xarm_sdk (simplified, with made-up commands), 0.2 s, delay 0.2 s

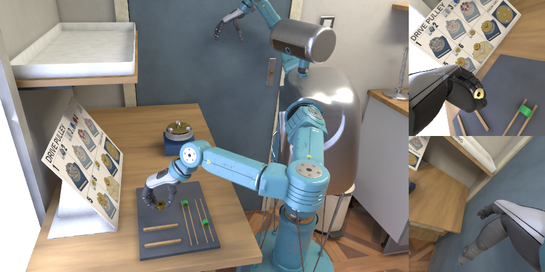R 417 -365 383, 0 0 -100, 100 0 0, 96, tips 15 -12 123, 21 106 124, 4 106 125. L 480 473 64, 1 -1 -100, -99 -13 -1, 24, tips 15 -28 124, 24 -66 125, 7 -67 125. Base. Camera 215 1153 694, 17 -86 -48, -98 -21 2
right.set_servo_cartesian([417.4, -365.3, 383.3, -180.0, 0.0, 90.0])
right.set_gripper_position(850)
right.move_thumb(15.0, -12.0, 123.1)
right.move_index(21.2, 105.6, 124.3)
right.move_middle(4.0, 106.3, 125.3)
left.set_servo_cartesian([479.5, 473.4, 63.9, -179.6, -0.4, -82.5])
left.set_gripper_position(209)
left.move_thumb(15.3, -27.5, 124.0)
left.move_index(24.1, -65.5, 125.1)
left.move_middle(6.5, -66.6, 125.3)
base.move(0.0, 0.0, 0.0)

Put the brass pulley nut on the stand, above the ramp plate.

right.set_servo_cartesian([417.5, -365.5, 383.2, -180.0, 0.0, 90.0])
left.set_servo_cartesian([495.8, 366.8, 103.0, -180.0, -0.1, -62.3])
left.set_gripper_position(72)
left.move_thumb(16.3, -37.0, 122.0)
left.move_index(23.2, -60.5, 124.1)
left.move_middle(6.0, -62.5, 123.9)
base.move(0.1, -0.1, 0.0)
